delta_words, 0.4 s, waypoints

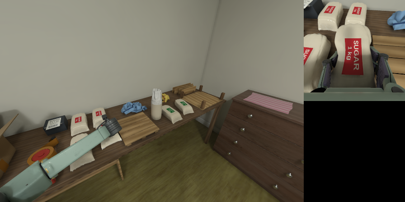R -303 512 527, -47 65 60, 79 0 62, 74. Base. Camera 597, 0 48 88, 100 0 0

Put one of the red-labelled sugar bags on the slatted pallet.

R right 55 up 21 away 34 tipaway 1 cw 1 close 4
